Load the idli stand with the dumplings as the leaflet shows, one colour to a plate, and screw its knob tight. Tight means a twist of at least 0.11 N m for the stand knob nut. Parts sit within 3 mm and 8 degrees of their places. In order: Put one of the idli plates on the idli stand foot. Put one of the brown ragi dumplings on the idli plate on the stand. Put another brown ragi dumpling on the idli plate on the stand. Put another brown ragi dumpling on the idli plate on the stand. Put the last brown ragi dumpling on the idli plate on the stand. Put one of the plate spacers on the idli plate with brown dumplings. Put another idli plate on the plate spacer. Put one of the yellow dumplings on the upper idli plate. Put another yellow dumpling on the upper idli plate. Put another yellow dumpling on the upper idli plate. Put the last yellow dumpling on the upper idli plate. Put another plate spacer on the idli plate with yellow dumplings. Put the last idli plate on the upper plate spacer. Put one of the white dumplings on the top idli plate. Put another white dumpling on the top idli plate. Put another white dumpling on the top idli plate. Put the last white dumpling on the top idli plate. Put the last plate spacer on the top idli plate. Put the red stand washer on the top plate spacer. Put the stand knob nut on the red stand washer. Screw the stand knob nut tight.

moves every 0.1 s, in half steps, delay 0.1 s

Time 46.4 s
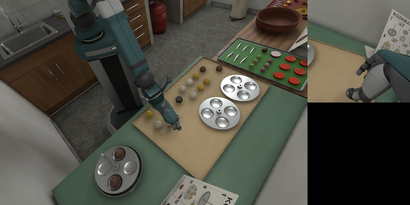C552 R507652338521598506544496410024t516520624i515574625m506543574e448531398

R592508571495470507500
R588508573495470507500
R585506578495470507500
R582506581494470505500
R578506583494470505500
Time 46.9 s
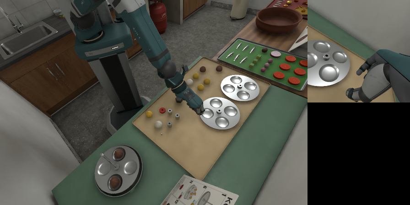C552 R530654357513599507567496426024t516520624i515574625m506543574e459535406

R576508586494470505500
R572508588494470505500
R570506592494470505500
R566506594495472504500
R562506596495472504500
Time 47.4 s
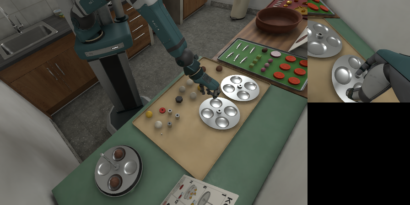C552 R549656379506600503585497448024t516520624i515574625m506543574e468539417

R558508598495472504500
R557508599493470503500
R553506602493470503500
R548506605495472504500
R545506606495472504500
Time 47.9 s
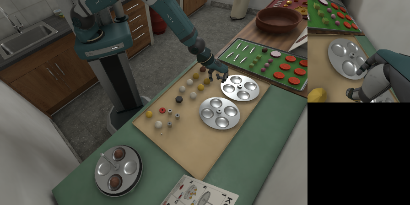C552 R563658404502600498596498472024t516520624i515574625m506543574e475544428

R542506606493472503500
R534508603493472503500
R529506594494476501500
R522504579496480502500
R516502563497484500500
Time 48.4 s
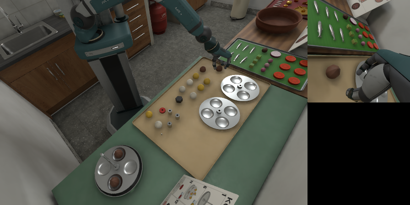C552 R573660429500600493600500496024t516520624i515574625m506543574e479548440

R511502543497490500500
R505502521
hold
hold
R499508502t499494500i500505500
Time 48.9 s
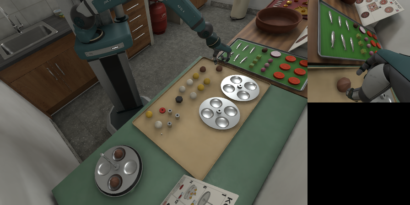C552 R575660436500600491600500502024t516520624i515574625m506543574e480549443

R499520502
R502532501500500500500
R503536500
R500534500
R500524500
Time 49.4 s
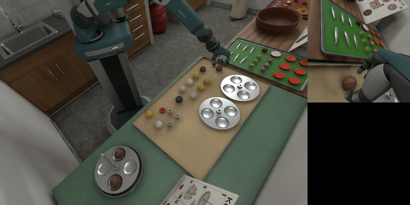C552 R575668437500600491600500502032t515514624i515579625m506543574e481555442

R500512500
hold
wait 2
Rt500506500i500495500
hold
Rt500506500
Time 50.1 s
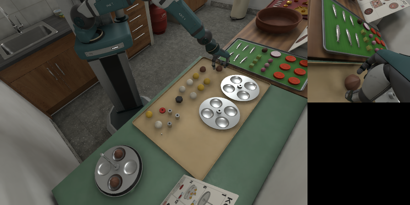C552 R575669437500600491600500502026t515518624i515575625m506543574e482557442

Rt500504500i500496500
Rt500504500i500496500
Ri500496500
Rt500504500i500496500
Rt500501500i500499500
Rt501503500i501497500
Rt501507499i501494499m500500497
Rt501510498i501490498
Ri501491498m500500497
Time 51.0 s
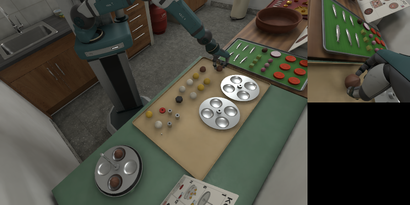C552 R575669437500600491600500502017t515524624i515570625m506543572e482556442

Rt501510498i501490498m500500497
Ri501490498m500500497
R500490500t500510498m500500497
R500474500m500500497
R498450496
R498428486500502500500m500500497
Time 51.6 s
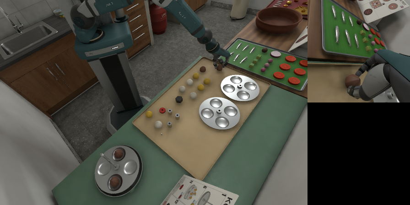C552 R575666437500600491600500502015t515526624i515568625m507543567e481552442

R495430462500506500500
R488452430500512500500
R481476406500516500500t501510498i501491498m500501498
R477490395500518500500
R472498391500518500500
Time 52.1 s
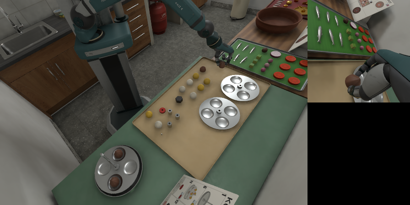C552 R572653421500600492600500493014t515527624i515567625m507544563e476544435

R469500392500518500500
R465500391500518500500
R462500392499518502500
R458500394499518502500
R454500396500518500500
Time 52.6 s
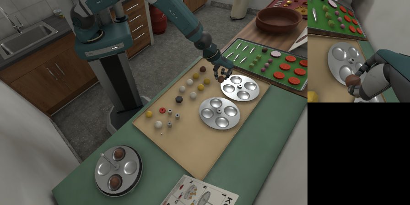C552 R563653393498600492597500477014t515527624i515567625m507544563e472543422

R448500397500518500500
R447500398500518500500
R443502401500518500500
R439502403500518500500
R435500405500518500500
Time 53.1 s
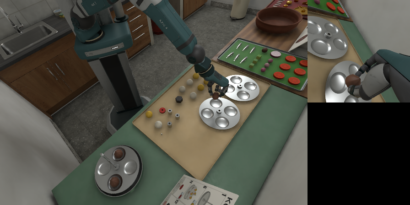C552 R550654367496600492592500460014t515527624i515567625m507544563e466542411

R434500406500518500500
R430500408500518500500
R428500412500518500500
R424500414500518500500
R422500417500518500500
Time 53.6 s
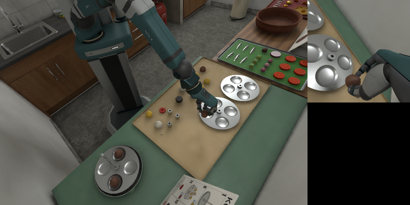C552 R532654344495600493584500445014t515527624i515567625m507544563e458541400

R418500419500518500500
R415500422500518500500
R413500426500518500500
R411500429500518500500
R408500432500518500500
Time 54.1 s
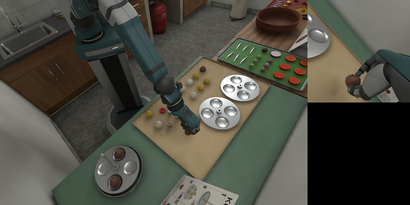C552 R511654324494600494573500432014t515527624i515567625m507544563e448540391

R406500435500518500500
R404500439500518500500
R401500442500520500500
R399500445500520500500
R398500447500518500500
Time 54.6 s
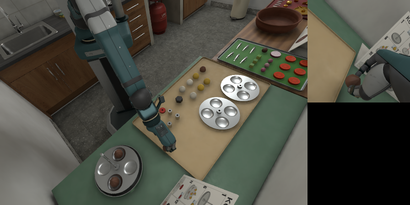C552 R486654308493600495560500420014t515527624i515567625m507544563e437538384

R397500451499518502500
R394500456500518500500
R397504461500518500500
R406508467500516500500
R426518477500512500500
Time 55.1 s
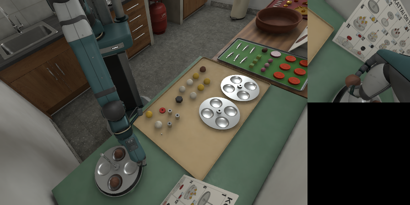C552 R460655297492600496546500411014t515527624i515567625m507544563e425538379

R458528487500508500500
R482526494
hold
hold
hold
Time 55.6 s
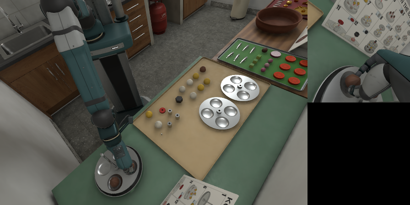C552 R452660295492600497541500409014t515527624i515567625m507544563e423541377

R500500500
R500502500
R498506499
R497508500
R500508500
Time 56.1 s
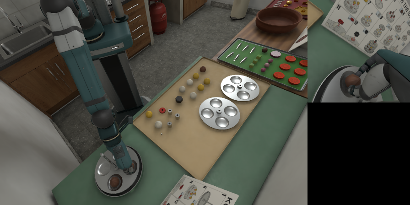C552 R452660295492600497541500409014t515527624i515567625m507544563e423542377

R500506500
hold
hold
Rt501507499i501493499m500501500
Rt500502500i500498500m500501500
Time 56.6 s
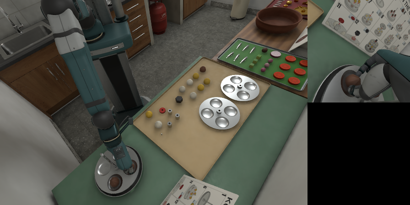C552 R452661295492600497541500409014t515527624i515567625m507545563e423542376

Rt500499500i500501500m500499500
Rt500497500i500503500m500499500
Rt500495500i500505500
hold
Rt500496500i500501500m500500501
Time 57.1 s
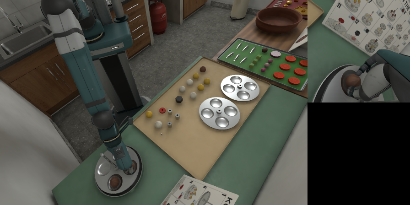C552 R452661295492600497541500409021t515522624i515572625m507544563e423542376

Ri500501500m500499505
Rm500499507
Rm500499507
R500496500i500501500m500500506
R500482500m500501504
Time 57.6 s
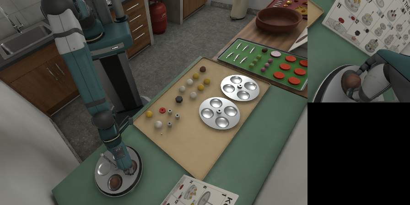C552 R452661295492600497541500409023t515520624i515573625m507543572e423542376

R502462501
R507444505
R519438508500498500500m500500501
R547452521501494498500
R575472536500490497500
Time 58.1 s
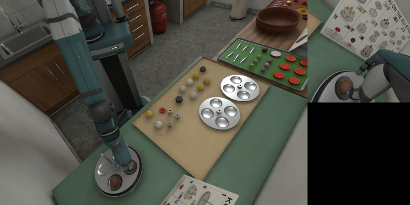C552 R457649297493600497543500410024t515520624i515574625m507543574e424534381

R594492547501488496500
R599504554502486497500
R599508558502486497500
R596508561502486497500
R594508567502486494500
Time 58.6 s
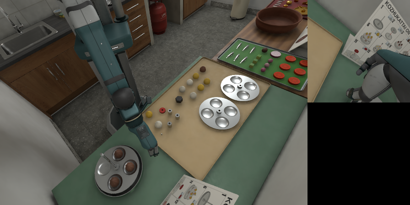C552 R481649311496600497554500416024t515520624i515574625m507543574e435532387

R594508572503486495500
R590508574503486495500
R589508575503486495500
R585508580503486495500
R583508584503486495500
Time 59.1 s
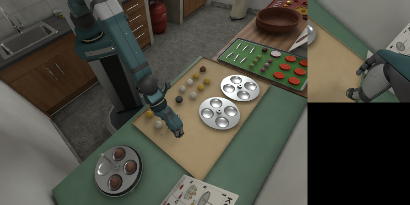C552 R504651330500600499564499423024t515520624i515574625m507543574e446532395

R578508587503486495500
R574508589503486495500
R571508593503486495500
R568508595504486498500
R564508597504486498500
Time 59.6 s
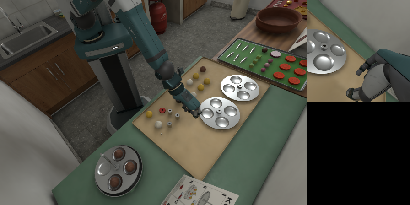C552 R523653353504600502573499432024t515520624i515574625m507543574e455533404

R561508600503486495500
R557508602503486495500
R553508604504486498500
R551508605504486498500
R547508607504486498500
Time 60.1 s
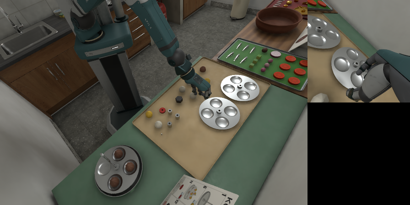C552 R538655379506600506582499442024t515520624i515574625m507543574e463533415

R540508609504486498500
R536508612505486496500
R532508614505486496500
R528508613506486499500
R522508614506486499500
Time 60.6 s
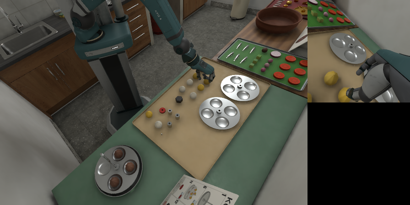C552 R547658408506599511589500453024t515520624i515574625m507543574e469534427

R519508614504486498500
R514508608504486498500
R511506599504488498500
R505506580504490498500
R503504558503494500500
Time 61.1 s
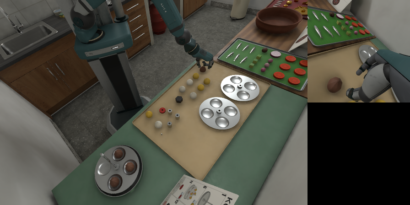C552 R550660433506599515593499464024t515520624i515574625m507543574e472534439

R502502531502496501500
R501500513
hold
hold
R500510500t500494500i500505500
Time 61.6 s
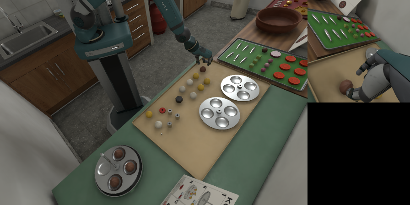C552 R550660437506599516594500466024t515520624i515574625m507543574e472534441

R502522501
R500532503i500504500
R500536503
R500534503
R502524501
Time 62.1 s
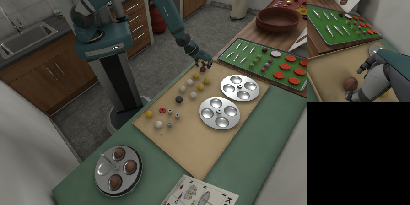C552 R551668438505598516594500466032t515514624i515579625m507543574e475540441

R500512500
R500504500
hold
hold
Rt500507500i500495500
hold
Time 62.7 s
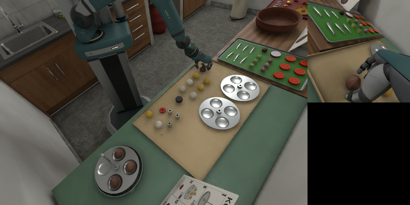C552 R551670438506598516594500466032t515515624i515579625m507543574e476542441

Ri500495500
Rt500505500i500495500
Rt500504500i500495500
Rt500504500i500495500
Rt500501500i500498500
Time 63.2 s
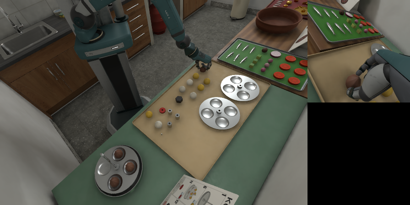C552 R551670438506598516594500466019t515523625i515570625m507543574e476542441

Rt501505499i501495499m500500499
Rt501509498i501491498m500500497
Rt501510498i501490498
Rt501511498i501489498m500500497
Rm500500497
R500496500m500500497
R500480500m500500497
R500460497
R498436489500502500500m500500497
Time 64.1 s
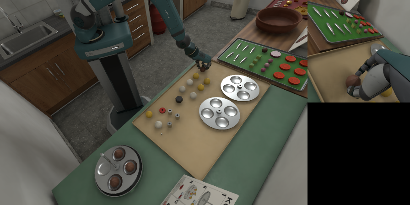C552 R551667438506598516594500466016t515525624i516568625m507544568e475539441

R493424475500506500500
R486438444500512500500t500510498m500500497
R478464413500516500500t500511498i501490498
R471484396500520500500
R465492391500522500500m500501499
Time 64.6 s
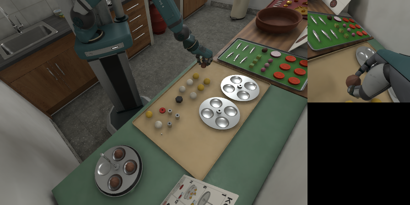C552 R547653424508598516590500457014t515527624i515568625m507544564e467529434

R460496391500522500500
R455496391499522502500
R452496392499522502500
R446496393500522500500
R441496397500522500500
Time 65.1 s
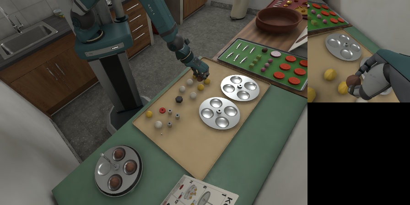C552 R536652397510598514580500440014t515527624i515567625m507545563e461526421

R437496399500522500500
R433496401500522500500
R429496403500522500500
R424496407500522500500
R422496410499522502500
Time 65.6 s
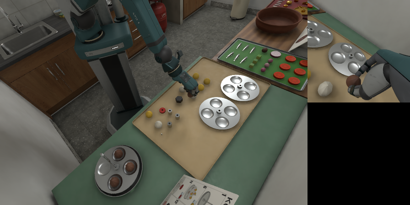C552 R520651371513598512566500425014t515527624i515567625m507545563e453524410

R417496414499522502500
R413496418500524500500
R411496422500524500500
R407496424499522502500
R403496429499522502500
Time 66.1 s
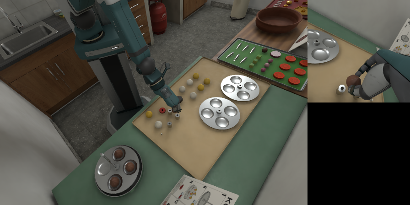C552 R498650351515598509548500413014t515527624i515567625m507545563e442522401

R401496432500524500500
R399496438500524500500
R396496443500524500500
R392496448499524502500
R390496451499524502500
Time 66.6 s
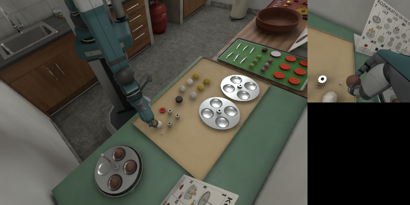C552 R473649334517598505528500404014t515527624i515567625m507545563e430521395

R389496455499524502500
R387496461499524502500
R384496466499524502500
R386498468500524500500
R396504453500524500500
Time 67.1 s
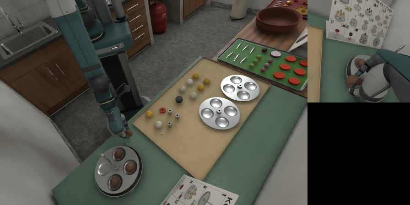C552 R445648324518598501507500400014t515527624i515567625m507545563e416519391

R410512433500520500500
R432520412499516502500
R453526400499512502500
R465532404499508502500
R470534417499506502500
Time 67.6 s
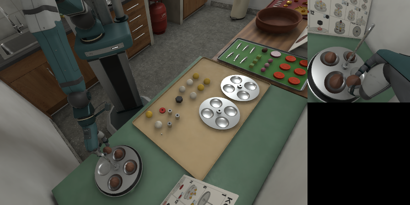C552 R427653304518598499491500400013t515527624i515567625m507545563e409530381

R481536447500504500500
R490534476
R497522493
R498508499
hold
